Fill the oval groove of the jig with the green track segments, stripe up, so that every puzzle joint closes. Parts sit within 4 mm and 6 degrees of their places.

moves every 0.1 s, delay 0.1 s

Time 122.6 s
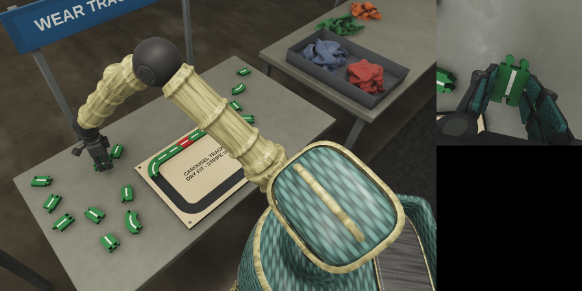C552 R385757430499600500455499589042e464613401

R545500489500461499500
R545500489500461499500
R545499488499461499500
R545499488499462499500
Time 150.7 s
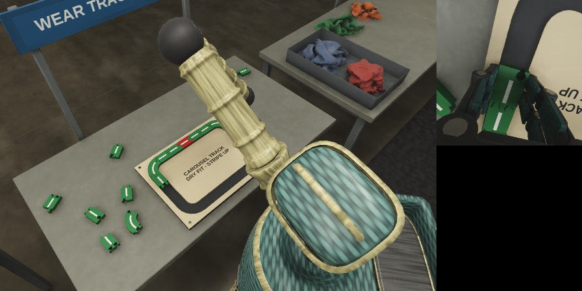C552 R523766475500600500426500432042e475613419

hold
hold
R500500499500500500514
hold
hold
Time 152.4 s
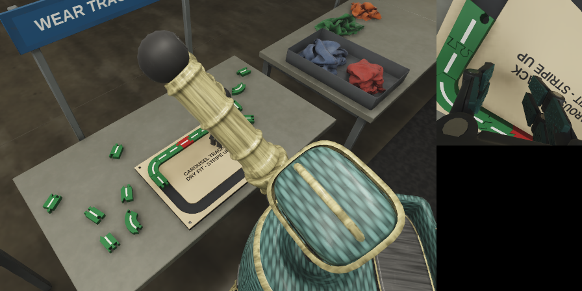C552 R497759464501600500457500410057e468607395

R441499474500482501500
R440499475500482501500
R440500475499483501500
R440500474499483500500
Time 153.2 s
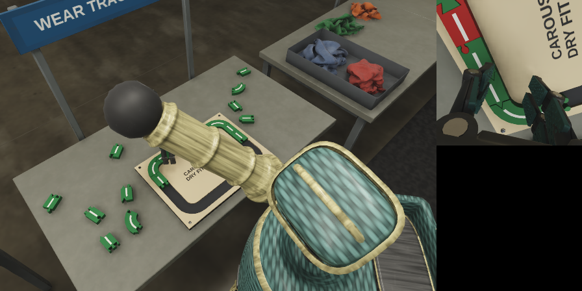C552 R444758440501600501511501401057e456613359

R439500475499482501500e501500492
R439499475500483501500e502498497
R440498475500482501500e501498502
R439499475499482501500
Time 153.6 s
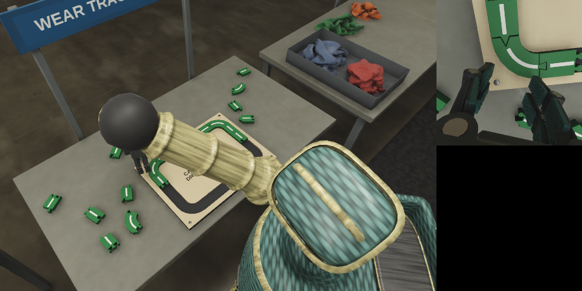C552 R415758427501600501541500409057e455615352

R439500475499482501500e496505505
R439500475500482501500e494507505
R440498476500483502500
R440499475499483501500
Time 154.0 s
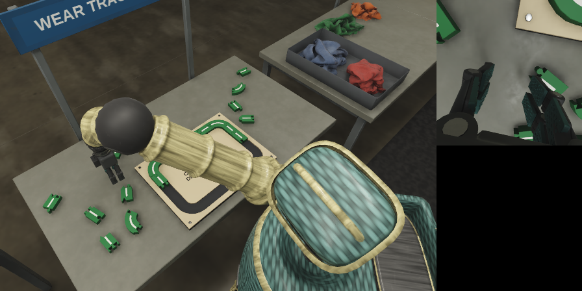C552 R391758417501600500561500421057e452618352

R439500474499482501500
R440500475500482501500
R441500476500482501500
R442500476500482501500
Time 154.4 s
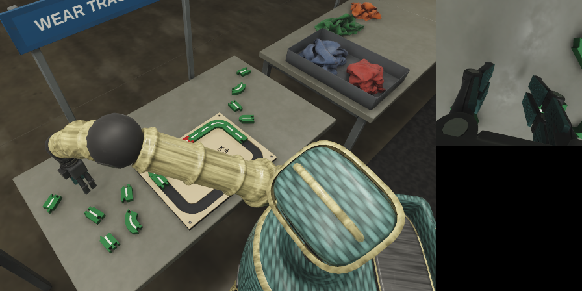C552 R365758405501600500580500441057e446627350

R446500478500483501500
R453502482500483501500
R463504486499484501500
R474506490499487501500
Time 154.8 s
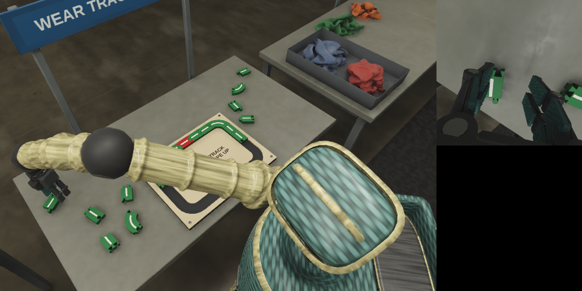C552 R341759394501600500594499467057e437642352

R483507494500490501500
R491506497500494501500
R496504499
R500502501
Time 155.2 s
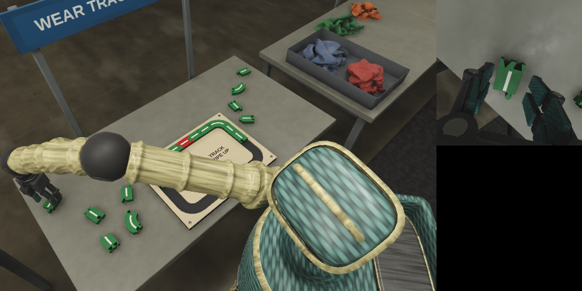C552 R336762392501600500597500476057e435646354

R501501501500500501500
hold
hold
R500499500
hold
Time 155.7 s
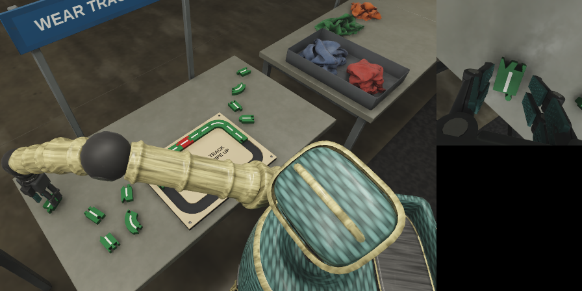C552 R336762392500600500597500476057e435646354

hold
R500500501
hold
R500500501
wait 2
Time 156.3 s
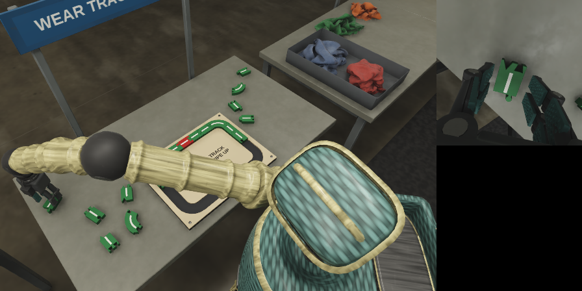C552 R336762393500600500597500476057e435646354

R501503500
R501508500
R500512500
R499512501
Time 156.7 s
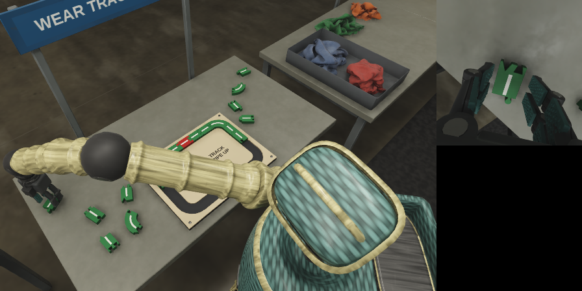C552 R337765393500600500597500476057e435647354

R500511500
R501508500
R500504500
R500501500
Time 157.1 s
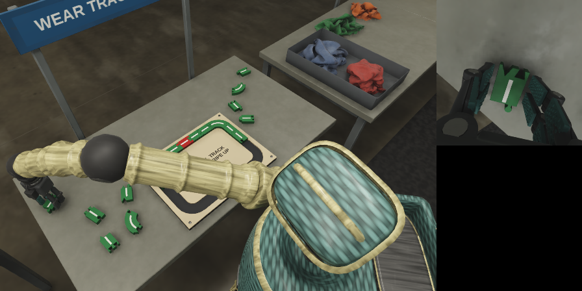C552 R336769393500600500597500476057e433650355

hold
hold
R500499499500500500477
hold
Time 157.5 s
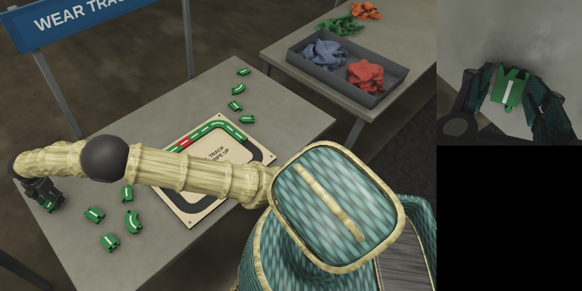C552 R336769393500600500597500476056e433650355

hold
hold
R500499500
R501493500
R502485501500502500500
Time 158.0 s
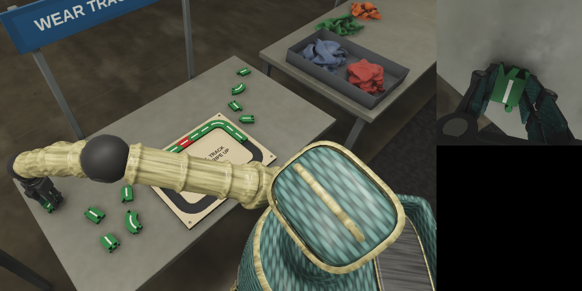C552 R336769393500600500597500476042e434649355

R506477502500504500500e506487493
R512475504500507499500
R521479507500511500500
R532487511500514500500
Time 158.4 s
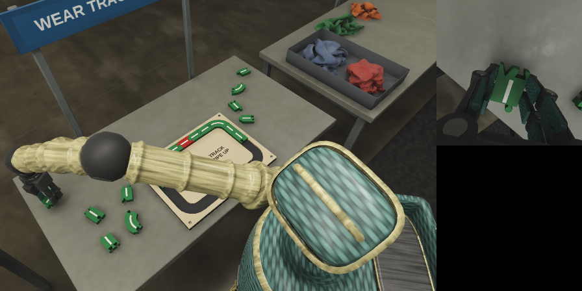C552 R339760394500600500595500470042e436644353

R542493515500516499500
R549497519500517499500e517470503
R554499520500517500500e520466511
R558499521500516499500e520469508
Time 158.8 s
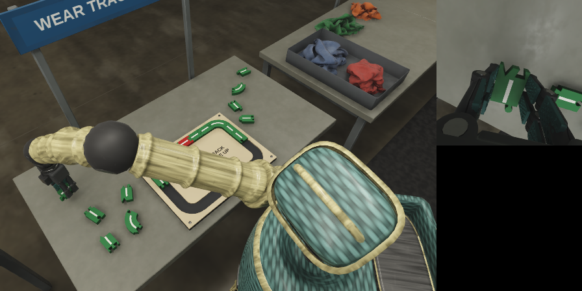C552 R359757402499600500584501446042e446627353

R559499520500516499500
R558500520500517499500
R558500521500517499500
R559499522500517499500
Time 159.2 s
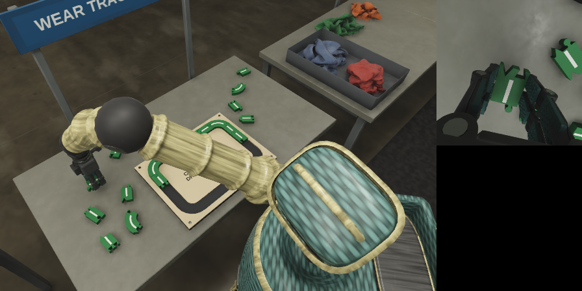C552 R382757410499600500570500429042e452619354

R560499521500516499500
R559499520500516499500
R558500521500517499500
R559500521500517499500
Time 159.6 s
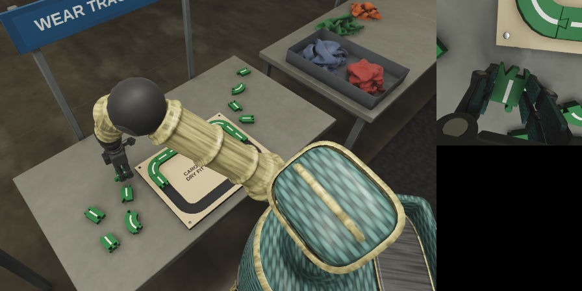C552 R408757420499600500550500413042e460609359

R559500521500517499500
R559499521501517499500
R559499520501516499500
R558499520500516500500e514489518
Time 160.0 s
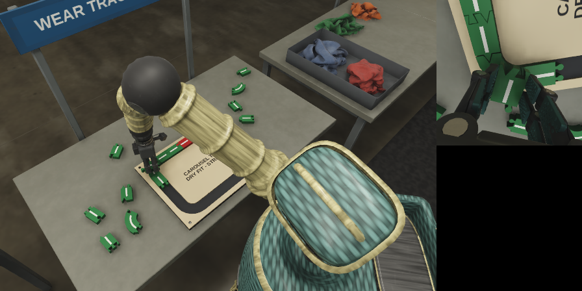C552 R437757431500600500522500403042e469601368

R559500520500517499500e511493517
R559500521500517499500e513493520
R558500520500516499500e515492525
R558499520501516499500
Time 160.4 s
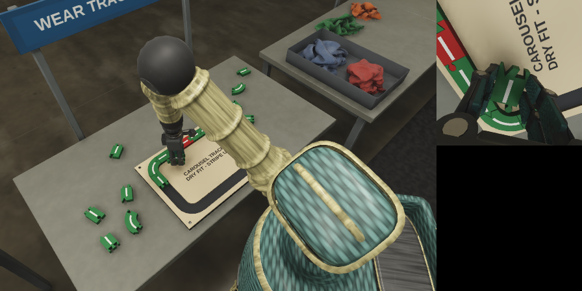C552 R460757439499600499500499400042e474597376

R559499520501517499500
R559500520500517499500
R559500520500517499500
R559500521501517499500
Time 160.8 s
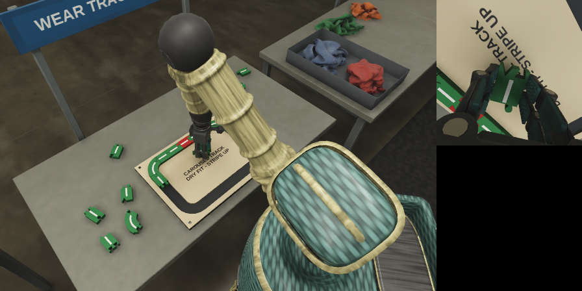C552 R486757448499600499475499403042e484593390

R558499521501516499500
R558499519500516499500
R555500519500517499500
R550501518501517499500
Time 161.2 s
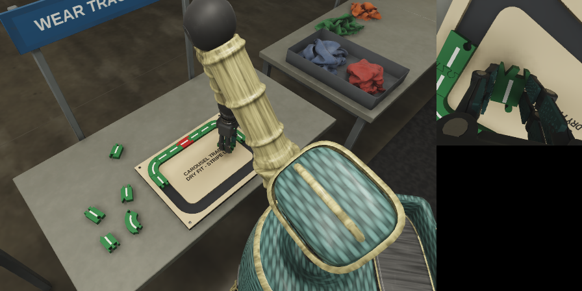C552 R512757456499600499451499413042e496591405

R541502515501516499500
R532503511501514499500
R521504508501510499500
R513504505500507499500
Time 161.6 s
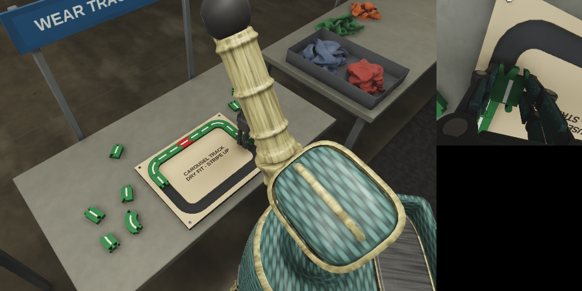C552 R530758463499600500432499427042e504593416

R506503503500504499500
R502502501
R500501500
R499500500
